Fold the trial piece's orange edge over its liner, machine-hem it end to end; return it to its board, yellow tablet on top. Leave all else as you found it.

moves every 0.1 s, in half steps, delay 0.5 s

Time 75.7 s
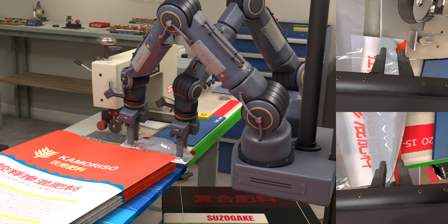C517 R509654635494598520541484590021e555537652 L470651652494598520541484590022e505539594

R503504501500500500500
hold
hold
R503504501500500500503 L502504499500498500503
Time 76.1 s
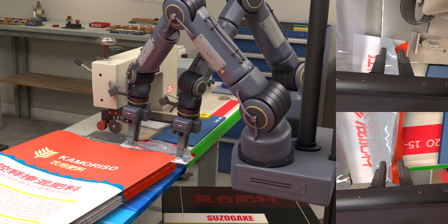C517 R509655635488599507540498592021e556534657 L470651652488599508540498592022e508539601

hold
R503502501513502494510 L502502499513502494510
R503498501537506484500 L504498498534506483500
R504494500550508480514 L503494496548506479512
R504492500552506479500 L504492498550506478500
R506496504542506482508 L504492505541506483508
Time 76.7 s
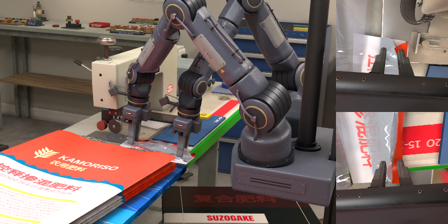C517 R509655635488599507540498592021e556534657 L470651652488599508539497592022e508538601

R509498509525504488500 L506494508526504490500
R508504512511502495508 L508496512513502496506
R509504514502500499500 L509496514503500501500
R509508514493498503507 L509500514493498503507
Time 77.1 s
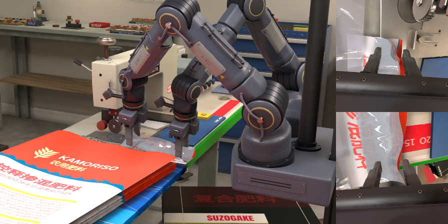C517 R509653635502593537542465584040e554542643 L470649652502593537541465584040e501544580

R510510515487498506500 L509504514485498505500
R509512514484498508507 L508506512481498507506
R507510514483496506500 L506506513482498509500
R506512513483496506500 L506506513482498509500
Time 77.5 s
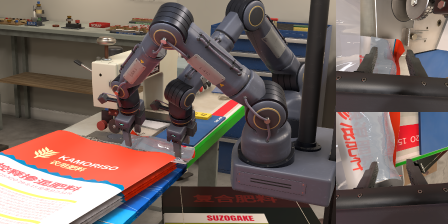C517 R510651636506588546541456580054e554544640 L471648653506588547541455579054e499547574

R507512514486498507500 L507506514483498506500e508492545
R508508512489498505500 L507506510489498505500
R506506508 L504504505495498503500
hold
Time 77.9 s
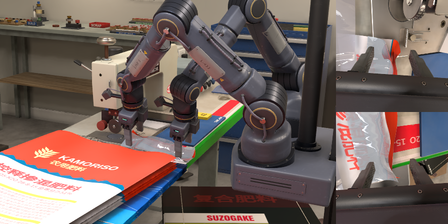C517 R511652639500594533541470586068e556539646 L472648655500594533542470586068e502542584

hold
hold
hold
hold
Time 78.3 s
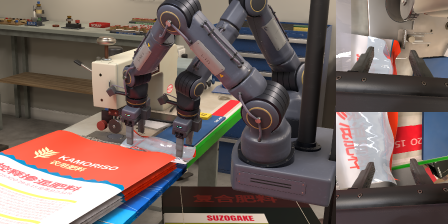C517 R512653640496597526541478588068e557536651 L472649657496596526541478588068e504540591

hold
R504484503 L503478501
R504464503502500499482 L503456501500500500472
R503454501500500500500 L504452503496500500500
R502460499497500499500 L507466501489498501500
R496476497489500501500 L510484497478498500500
R493490495480498501500 L509496496470498499500
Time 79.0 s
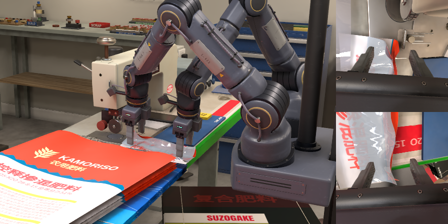C517 R512652640497596526541478588068e558535651 L472649657497597526541478588068e505540591

R493498495475498499500 L510502497473498500500
R493500495473498500500 L508500498480498501500
R495500494479498501500 L504498498489500501500
R497500495485498501500 L504500498496500500500
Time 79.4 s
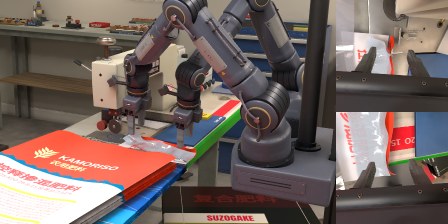C517 R512644640497597525541479589050e561531656 L473641657497598520541483590045e509536593

hold
R502500499497500499500
R502500499
hold
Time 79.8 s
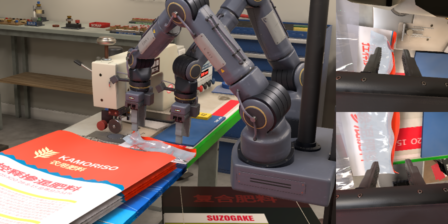C517 R510644639497600507540495592050e559530666 L474640656497600502539499592040e510537600

R501502497500500500492 L498494496
R492512479499500498500 L491476478
R484524459498500496500 L482458458502500499500
R484532452498500496500 L469456440513500494500
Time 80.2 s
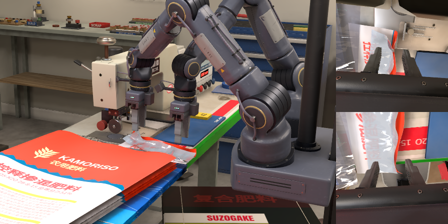C517 R509644638497600501539500592050e558530668 L475641656497600501539500592040e510537600

R484534459499500498500 L460462431523500489500
R490532474 L455466424526500485500
R497530490 L452466423528500484500
R502522499500500500500 L455468426529500486500
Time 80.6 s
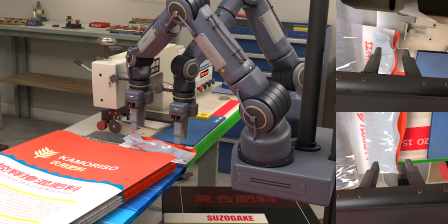C517 R508646635498600501539500592050e554533665 L473637653497600502539500592040e511535595

R503514501 L458468431529500486500
L464472444523502489500
R503504501 L473480458516502492500
L489490481507500497500
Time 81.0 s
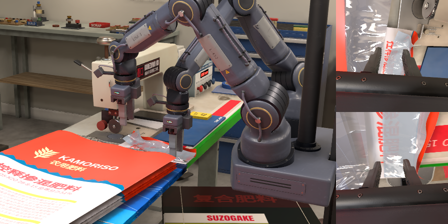C517 R505653627500600501539499592042e549539659 L464629637506598519538481590040e511535577

hold
hold
hold
hold
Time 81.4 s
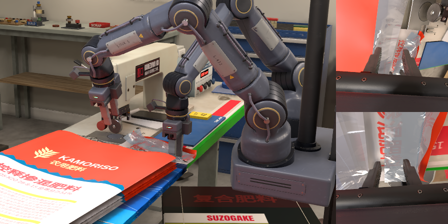C517 R505655627500600501539499592042e548540658 L455623623515592537536460584040e510538567

R506504508
R509504514500496500500
R510504517
R513502518500496500500
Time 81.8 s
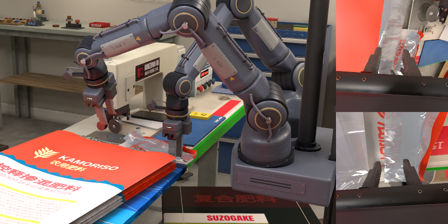C517 R505655627500600501539499592042e548540658 L454622621516591539536458583040e510539567

R513502518500496500500
R512502516500496500500
R507502510500496500500
hold
R504502503
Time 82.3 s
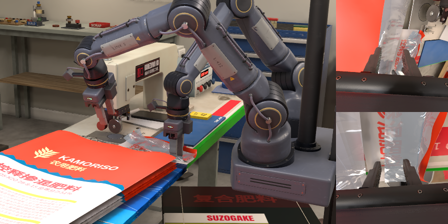C517 R506655629500600501538499593042e549539660 L454622621516591539536458583040e510539567

hold
hold
R504488503
R502464504500500500496
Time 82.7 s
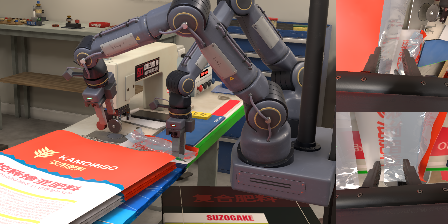C517 R507655632500600501535499594042e549538662 L454622621516591539536458583040e510539567

R492454515
R479462535500502500500
R468474553500506500500
R460480564498506501500
R461482561498506501500
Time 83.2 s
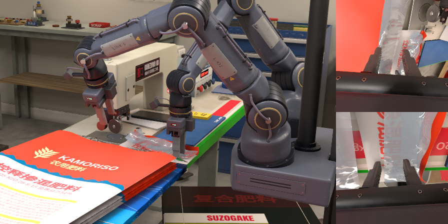C517 R507652632500600501535499594042e551536663 L454622621516591539536458583040e510539567

R471486550
R482490531500502500500
R494496514
hold
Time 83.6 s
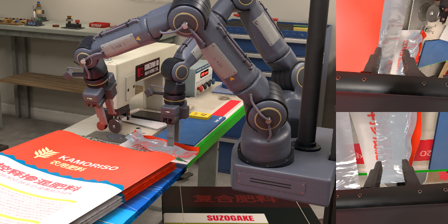C517 R500646642500600500538500593038e551534671 L454622621516591539536458583040e510539567

hold
R505514502500500500483
R506530504
R504530505501500502500
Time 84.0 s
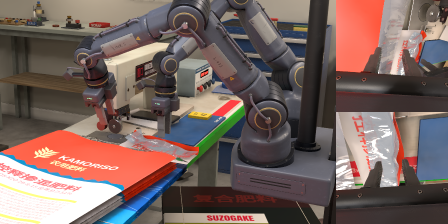C517 R495644649500600500539500592038e550535675 L454622621516591539536458583040e510539567

R503522501
R503516496
R501514497500500500483
R503508501
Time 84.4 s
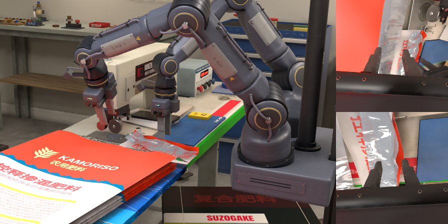C517 R496648650500600500539500592038e549536675 L454622621516591539536458584040e510539567

R505502506500500500493
R506498508
R503498507
hold
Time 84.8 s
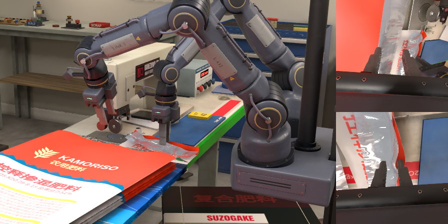C517 R496652649500600500539500592007e547538673 L454622621516591539536458584040e510539567

hold
R503498501
hold
hold
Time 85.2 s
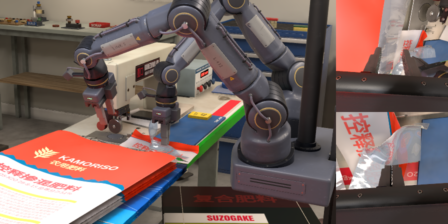C517 R496652651500600500539500592002e547538674 L454622621516591539536458584040e510539567

hold
R501488497
R500476496
R500466496
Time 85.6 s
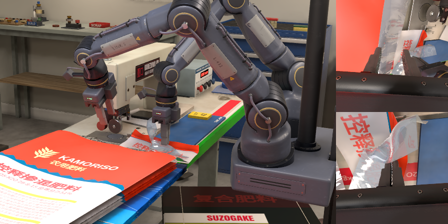C517 R496652651500600500539500592002e547538674 L454622621516591539536458583040e510539567

R500460496
R498454496
R501452497
R501454497
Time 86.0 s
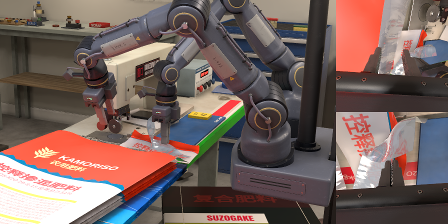C517 R496650650500600500539500592002e548537674 L454622621516591539536458583040e510539567

R499460498
R500476500
hold
hold
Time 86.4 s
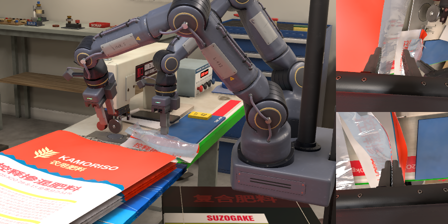C517 R496640649500600500539500592002e552533675 L454622621516591539536458583040e510539567

hold
hold
hold
hold
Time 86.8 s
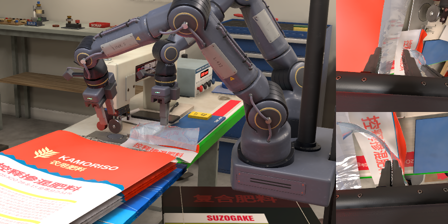C517 R495635649500600500539500592002e554532676 L454622621516591539536458584040e510539567

hold
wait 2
R502470499
R502442499500498500500
R501444497500486500500
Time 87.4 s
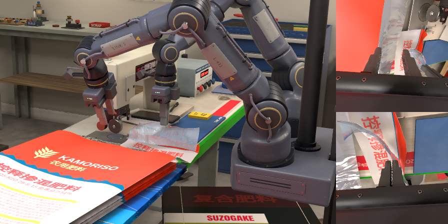C517 R495635649500600500539500592002e554532676 L454622621516591539536458583040e510539567

R500466500500472500500
R498482501500456500500
R500492500500444500500
R500496500500440500500
R499496498498438501500
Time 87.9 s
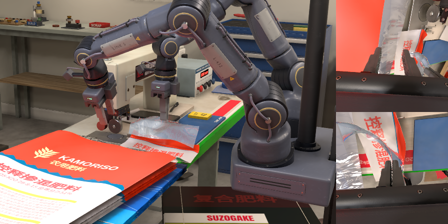C517 R495627649500600500538500593002e558529677 L454622621516591539536458583040e510539567

R500498500500438500500
R500498500500438500500
R500498500500438500500
R500498500500436500500
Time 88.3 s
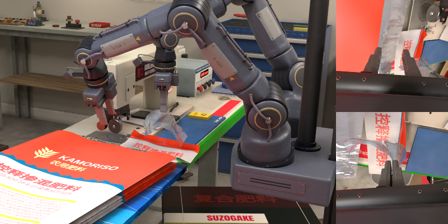C517 R495624648500600500503500600002e557530681 L454622621516591539536458584040e510539567

R500498500500436500500
R500498500500436500500
R500498500500438500500
R500498500500440500500
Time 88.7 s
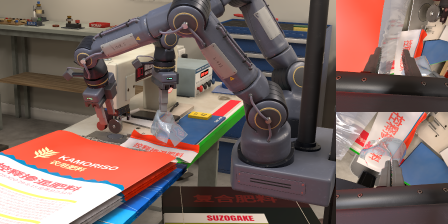C517 R494623648500600500457500590002e555531685 L454622621516591539536458583040e510539567

R500498500498438501500
R500498500498436501500
R500500500500436500500
R500500500500438500500
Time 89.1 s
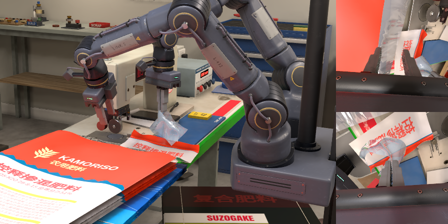C517 R494623648500600500420500560002e553533688 L454622621516591539536458584040e510539567

R500498500500438500500
R500498500500438500500
R500498500500438500500
R500500500498438501500
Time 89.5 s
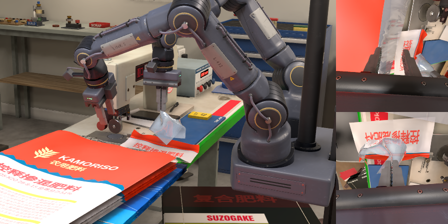C517 R493623648500600500401500516002e551535692 L454622621516591539536458584040e510539567

R501500502498436501500
R500500500501436502500
R500498500501438502500
R500498500500442500500
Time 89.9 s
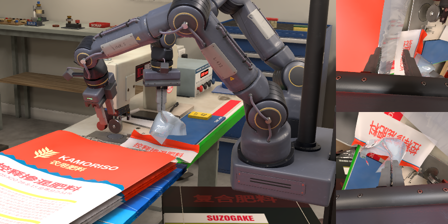C517 R492623648500600500407500464002e549537694 L454622621516591539536458584040e510539567

R499498503500452500500
R500498500500468500500
R502498499500482500500
hold
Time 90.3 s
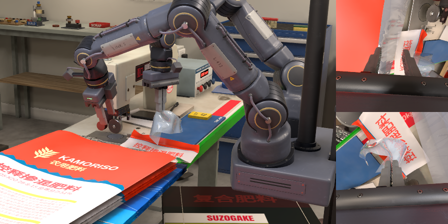C517 R492623647500600500429500429002e547540697 L454622621516591539536458584040e510539567

hold
hold
hold
hold
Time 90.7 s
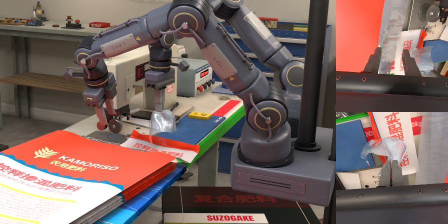C517 R492623647500600500455500411002e546541699 L454622621516591539536458584040e510539567

hold
hold
R496500487509498496500 L490494478505500497500
R490502474518496491500 L476490454511500495500
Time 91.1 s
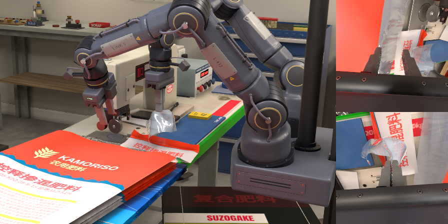C517 R492623647500600500456500410002e546541699 L454622621516591539536458584040e510539567

R485504465524496491500 L463488438516500492500
R484504468526496490500 L462484436516500492500
R487506469526496490500 L462484436517500494500
R488510470525496488500 L465484441515500495500
R489514472523498489500 L475488452511500495500
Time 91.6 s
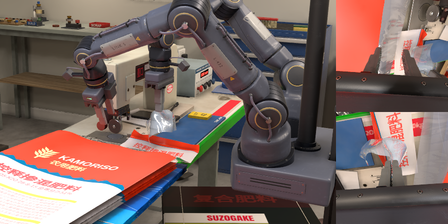C517 R491623646503600504456505410002e542543693 L452621618517589541535455582040e509540564

R491518476524498491500 L483492468509500496500
R493518481522498491500 L492494484
R495518485519498493500
R497520490513498494500
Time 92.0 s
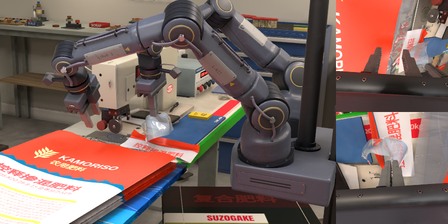C517 R487625638511597524460526412002e534551675 L443619603522582552532443576040e504548559

R500522496507500497500
R502524499505500497500
R503526501506500499500
R503528501506500499500
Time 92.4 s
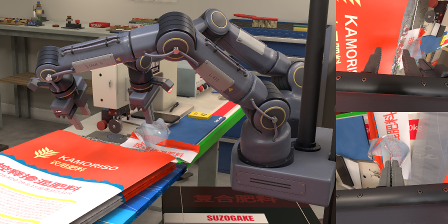C517 R484629633518590540464544418002e530561660 L439617597524579557531438572040e501551557

R503524501505500497500
R503514501
hold
hold
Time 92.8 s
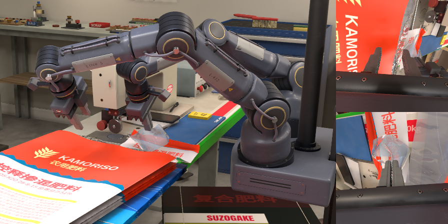C517 R484634632520587546466550420002e529567656 L439617597524579557531438573040e501551557

hold
hold
hold
hold
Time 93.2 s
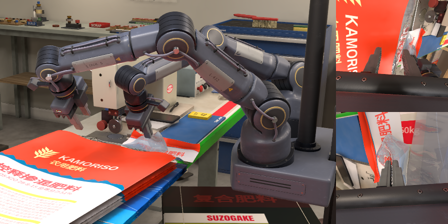C517 R484639631521585549466553422002e528570654 L439617597524579557531438573040e501551557

hold
hold
hold
hold
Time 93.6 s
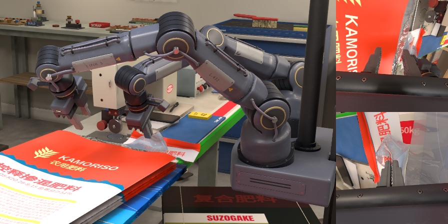C517 R484639632521585548466553422002e528570654 L439617597524579557531438573040e501551557

R490494489496500502500 L487486477502500499500
R479490475495500503500 L470474452505500497500
R474496470493500503500 L460468435507500497500
R477506471491500504500 L457468434507500497500
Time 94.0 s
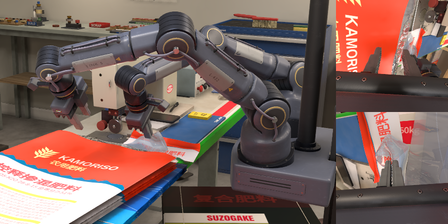C517 R484638632521585548466553422002e528570654 L439617597524579557531438573040e501551557

R479512475491500504500 L467472449506500499500
R481516478493500503500 L482480467e469564500
R487520482491500504500 L493488481e480546496
R492522488491500504500
